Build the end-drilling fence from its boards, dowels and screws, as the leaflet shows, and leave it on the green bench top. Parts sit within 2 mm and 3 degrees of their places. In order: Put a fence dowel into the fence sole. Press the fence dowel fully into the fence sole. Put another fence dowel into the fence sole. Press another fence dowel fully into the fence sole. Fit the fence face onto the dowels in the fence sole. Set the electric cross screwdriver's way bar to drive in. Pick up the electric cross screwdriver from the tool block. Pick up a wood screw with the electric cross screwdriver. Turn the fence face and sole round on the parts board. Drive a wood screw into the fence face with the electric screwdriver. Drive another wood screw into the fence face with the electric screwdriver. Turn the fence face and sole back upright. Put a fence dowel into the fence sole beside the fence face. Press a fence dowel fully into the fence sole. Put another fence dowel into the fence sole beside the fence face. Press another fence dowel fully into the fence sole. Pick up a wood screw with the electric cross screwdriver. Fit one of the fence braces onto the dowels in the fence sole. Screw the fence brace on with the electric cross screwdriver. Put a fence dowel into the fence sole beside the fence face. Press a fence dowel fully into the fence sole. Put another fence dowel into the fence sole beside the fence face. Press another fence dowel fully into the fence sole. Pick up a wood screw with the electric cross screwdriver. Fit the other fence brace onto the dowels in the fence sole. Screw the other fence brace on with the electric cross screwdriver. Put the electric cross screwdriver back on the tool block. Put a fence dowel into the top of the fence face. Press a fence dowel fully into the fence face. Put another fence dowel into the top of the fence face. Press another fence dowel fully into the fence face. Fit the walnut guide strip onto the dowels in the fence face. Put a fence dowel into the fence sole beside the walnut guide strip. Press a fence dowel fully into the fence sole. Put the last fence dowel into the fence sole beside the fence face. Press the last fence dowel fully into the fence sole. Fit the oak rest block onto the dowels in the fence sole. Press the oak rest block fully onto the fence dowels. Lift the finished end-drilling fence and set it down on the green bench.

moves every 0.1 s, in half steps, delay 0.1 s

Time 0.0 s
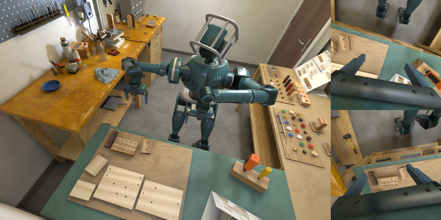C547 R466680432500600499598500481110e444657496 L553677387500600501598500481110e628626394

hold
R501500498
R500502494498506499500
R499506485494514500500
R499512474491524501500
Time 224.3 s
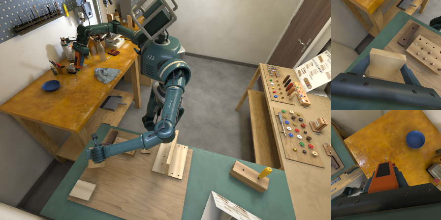C547 R359659496467589468421492560042e410628579 L417710356459578547590527534081e510649352

L503498497550468508500
L504502495548470510500
L504510495548470510500
L504522495548470508500
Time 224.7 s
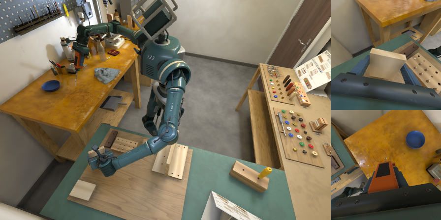C547 R359659496467589468421492560042e410628579 L418711355444558559579516559081e513654353

L502534494544474508500
L502544494532480506500
L501550498518488503500
L500542500508494501500
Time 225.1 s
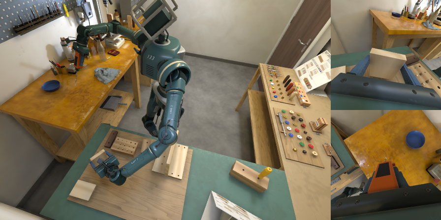C547 R359659496467589468421492560042e410628579 L419719354431538562567500574081e513664357

L499530502
L500518500
L500512500
hold
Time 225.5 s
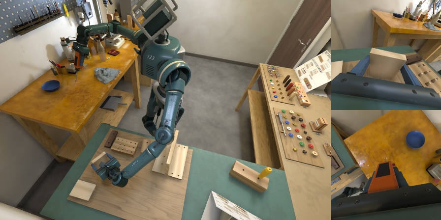C547 R359659496467589468421492560042e410628579 L418724354430535562566499575081e509668360

hold
hold
L500506500501500498522
L500504500
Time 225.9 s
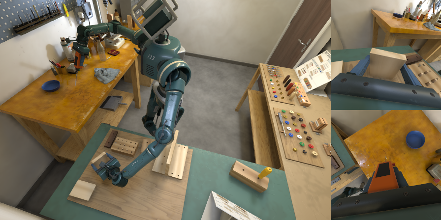C547 R359659496467589468421492560042e410628579 L418724354430535562566500575081e509668360

L503500497
L507492494
L519486484
L528484476
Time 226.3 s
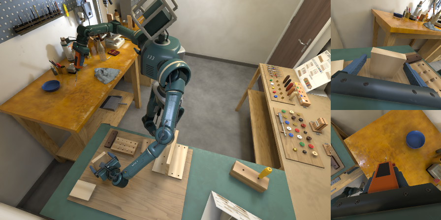C547 R359659496467589468421492560042e410628579 L419723353430536562566499575103e509668360

L529486475
L522488483
L512494490
hold
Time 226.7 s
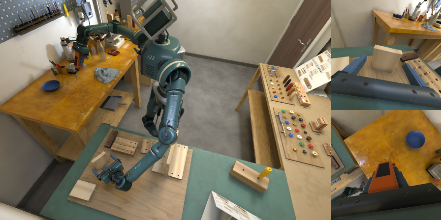C547 R359659496467589468421492560042e410628579 L425721348430536562566499575103e513666358

hold
hold
hold
hold
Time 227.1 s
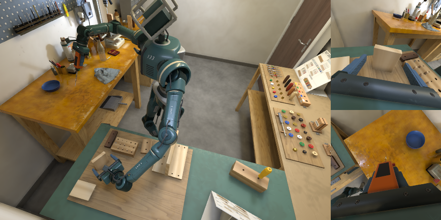C547 R359659496467589468421492560042e410628579 L425721348430536562566499575103e513666358

L501482503494504500460e511480489
L502464505487508499460e522464481
L504448506475514499460
L504444512465520497460
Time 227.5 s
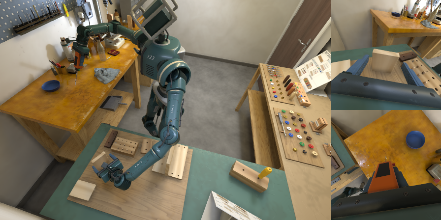C547 R359659496467589468421492560042e410628579 L425716349433540562569503572087e515662356

L503448514458526497461
L505462515454528497500
L503472514452530497500
L504478512452530497500
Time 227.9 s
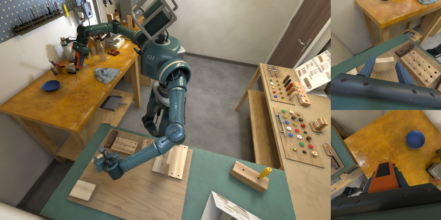C547 R359660496467589468421492560042e410628579 L426706352445561557581523553051e521651352

L504482512454528497500
L504486512454528497500
L502490511452528497500
L503492510452528497500
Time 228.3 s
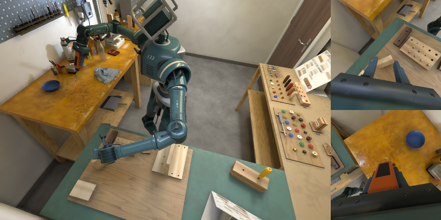C547 R359659496467589468421492560042e410628579 L426702355457580543590536524044e521645350

L503496510453530495500
L501496509453530495500
L500498511452528497500
L501500509454528497500
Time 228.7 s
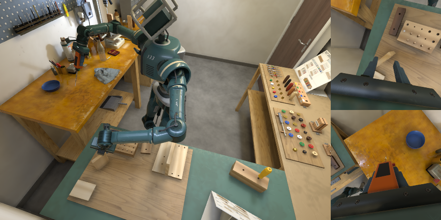C547 R359659496467589468421492560042e410628579 L427701357467592520593536490044e520641350

L501504509454528497500
L499506508452528497500e483492500
L498510510452528497500e478492500
L498514510452528497500
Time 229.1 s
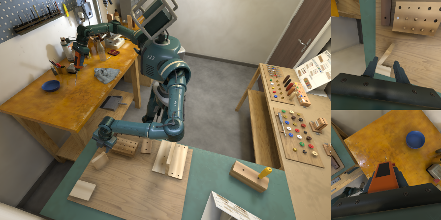C547 R359659496467589468421492560042e410628579 L427702359470595493588525460044e518639350

L499524508454528497500
L497532507456526496500
L498534506467520498500
L498528506479514499500
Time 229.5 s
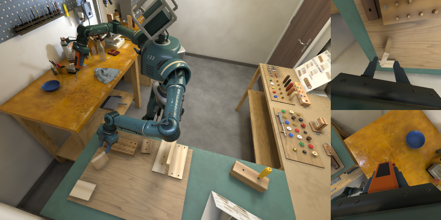C547 R359659496467589468421492560042e410628579 L426708361468589469578506438044e513641350

L499516502490506498500
L499506502
hold
hold
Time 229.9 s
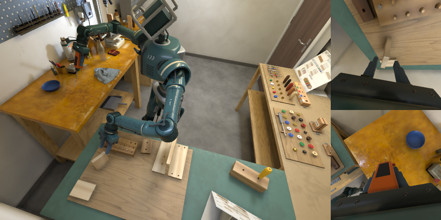C547 R359659496467589468421492560042e410628579 L426711362467587464575501434044e510643351

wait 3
L498508495
L495518490
L490530486499502502500
L486538482
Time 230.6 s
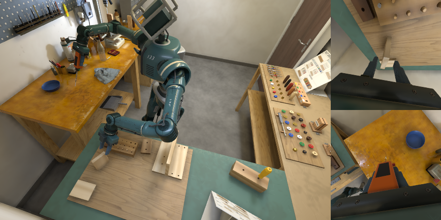C547 R359659496467589468421492560042e410628579 L426713361467587464575502434044e510643351

L484544479498502499500
L483546478
L483548478
L482548480499500502500
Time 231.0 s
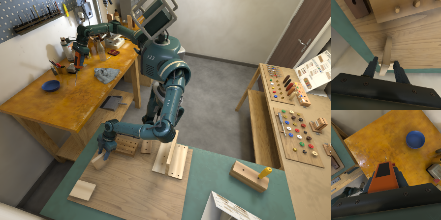C547 R359659496467589468421492560042e410628579 L422722356466587464574501433044e507647352

L484544481
L485538484
L489526489
L494514493
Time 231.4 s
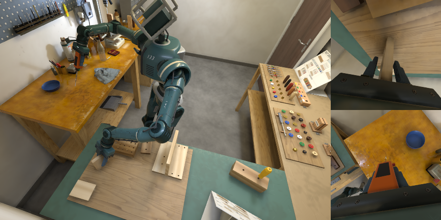C547 R359659496467589468421492560042e410628579 L418732352466587464575501433044e503651355

hold
hold
hold
L501506498500500500460
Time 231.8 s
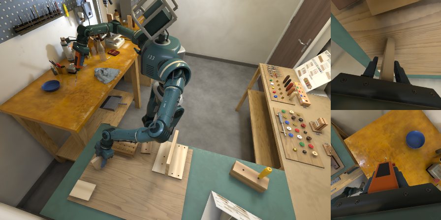C547 R359659496467589468421492560042e410628579 L417733352466586464574502433044e502652355

L501506498500500500460
L501506498500500500460
hold
hold
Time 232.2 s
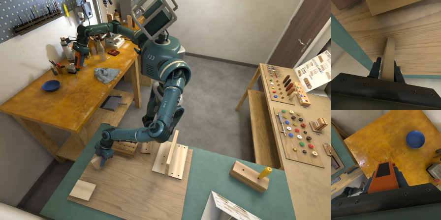C547 R359659496467589468421492560042e410628579 L417733352466587464574502433019e502652355

hold
hold
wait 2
L501496498
L501482498
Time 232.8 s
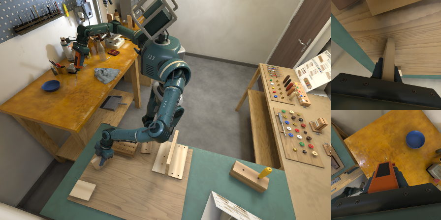C547 R359659496467589468421492560042e410628579 L417733352466587464574502433018e502652355

L500452500
L500426500
L502406501
L500396500
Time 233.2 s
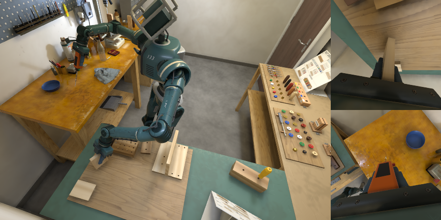C547 R359659496467589468421492560042e410628578 L418724351465586464574502433018e504648353

L500388500
L502386501e514450490
L502388501
L500396500
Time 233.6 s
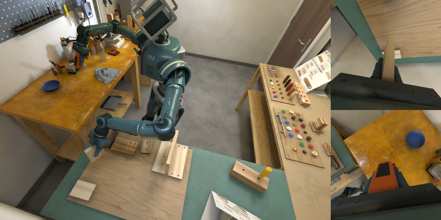C547 R359659496467589468421492560042e410628579 L418700352465586464574502433018e508639351

L500418500
L500444500
L500472500
L500492500
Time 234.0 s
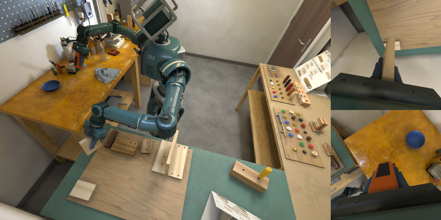C547 R359660496467589468421492560042e410628579 L418682352465586464574501433018e509632350

hold
hold
B500500501
B500500506
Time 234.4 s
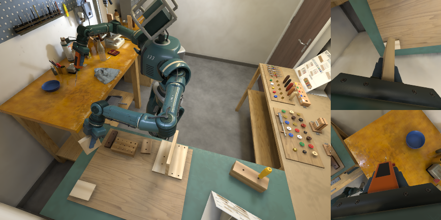C547 R359659496467589468421492560042e410628579 L418681352466587464574501433018e509632350

B500500515
B500500526
B500500537
B500500547
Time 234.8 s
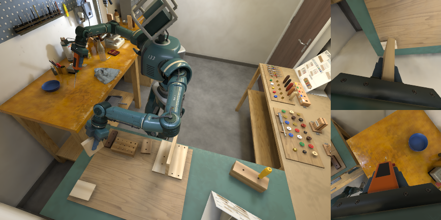C547 R359660490468589467418492557042e406628574 L423681348467586462577501436018e514632350

B500500556
B500500563
B500500570
B500500574
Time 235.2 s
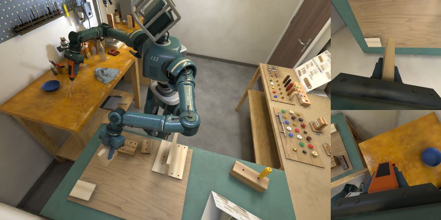C547 R360660466474589462410492543042e393628557 L446682336474586457586501450018e536632353

B500500578
B500500579
B500500580
B500500577
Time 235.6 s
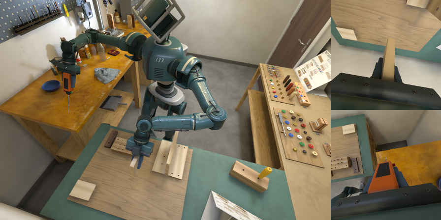C547 R368660432483589457403492521042e379628529 L482682326484586452596501471018e565632363

B500500575
B500500570
R500498500498500499500 B500500564
B500500556
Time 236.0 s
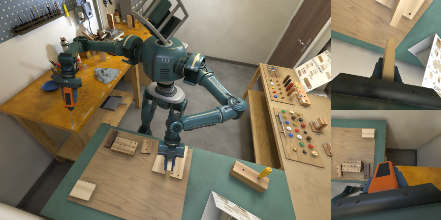C547 R383660402493589455400492499042e372628499 L518682324495586450600502493018e590632379

R499498502 B500500547
B500500539
B500500528
B500500517
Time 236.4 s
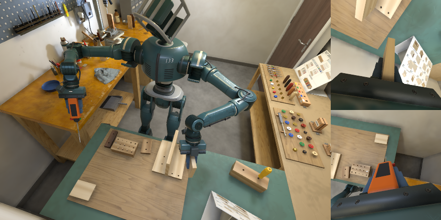C547 R396660385500589454402492484042e371628479 L541682328503586450600502508018e605632393

hold
hold
L499500502500498500500 B500500500
L500504504502492505500
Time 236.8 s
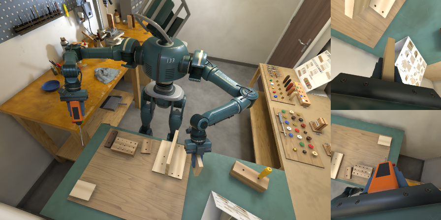C547 R399660381502589454402492481042e372628475 L546682329504587450599501511018e607632396

L500510511504482512500
L500516517507468522500
L498520523508458529500
L497524525509452531500
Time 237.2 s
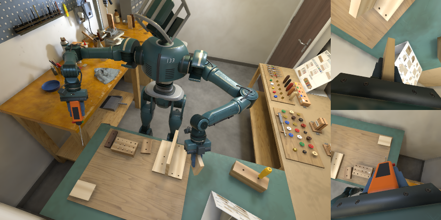C547 R399660381502589454402492481042e372628475 L546684331503588453596510525018e608633396

L496524526511452532500
L496524528511450532500
L498524527512448530500
L498522527513448528500
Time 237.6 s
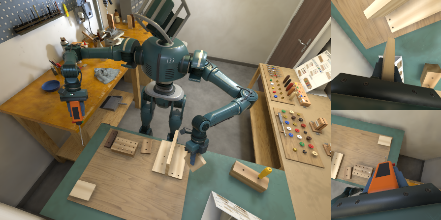C547 R399660381502589454402492481042e372628475 L545689336498592461577527558018e610636398

L498522527515448527500
L498520529516448525500
L498520529516446525500
L498520529515446523500
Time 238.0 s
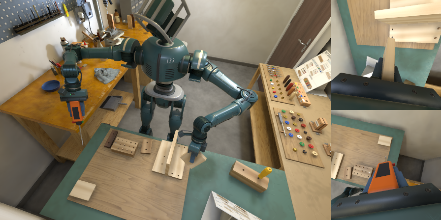C547 R399660381502589454402492481042e372628475 L545694342492595470542530586018e612639400

L498520529516446521500
L498520529517446522500e509502510
L498520527517446522500
L498518527518446520500
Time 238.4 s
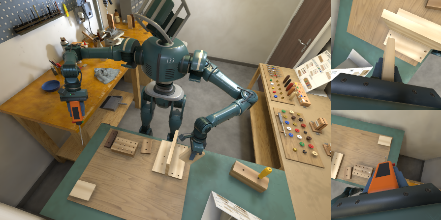C547 R399659381502589454402492481042e372628475 L544698349487597478499522598018e614640402

L498520529519444518500
L498518529520444516500
L498518529520446516500
L498518527520446514500
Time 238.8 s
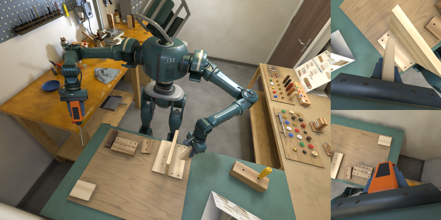C547 R399660381502589454402492481042e372628475 L544702355482597485458506591018e616642405

L498518527523444513500
L498516527523444513500
L498516529521444512500
L498516527522444510500
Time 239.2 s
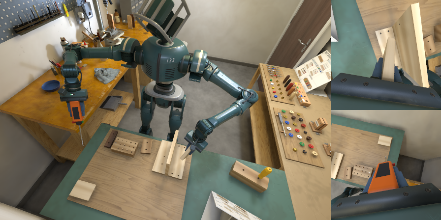C547 R399660381502589454402492481042e372628475 L543706361477597493425487565018e617644407

L496518526524446511500
L496518526524446509500
L498518527525444507500e509498510
L499516525525444507500e509496510
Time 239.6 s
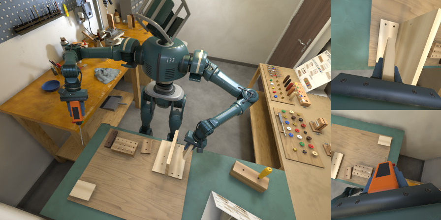C547 R399660381502589454402492481042e372628475 L542710366471596499408472527018e619645410

L497514525525446507500
L497516525526446505500
L497516525526446505500
L499516525528446506500
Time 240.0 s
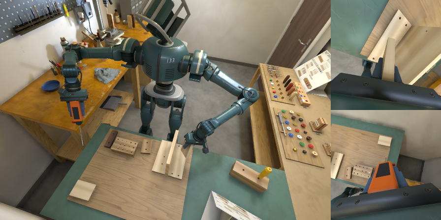C547 R399660381502589454402492481042e372628475 L542714372466594505407467481018e621645412

L497514525528446504500
L498514523529446502500
L498516523529448502500
L499516521529448502500
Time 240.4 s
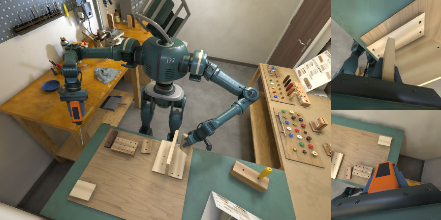C547 R399660381502589454402492481042e372628475 L541717377460591509425473440018e622646414

L499514521529446502500
L499512521529448502500
L499512521527452502500
L498510516522462500500
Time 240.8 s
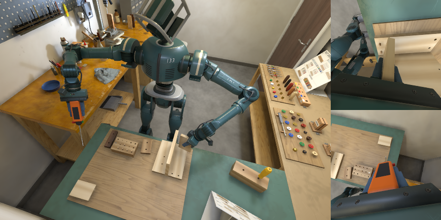C547 R399660381502589454402492481042e372628475 L541720381455588512454489412018e623646416

L498508510515474499500
L499502504508486501500
hold
hold
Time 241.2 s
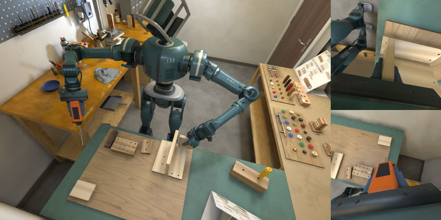C547 R399660381502589454402492481042e372628475 L541722384452587513474500403018e624646417

L502500501
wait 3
L497500503
L491502507
L487504512
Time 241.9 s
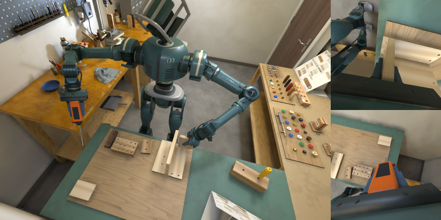C547 R399660381502589454402492481042e372628475 L541722384452587513474500403018e624646417

L487506512500498500500
L490508509
L496510505
L499512502
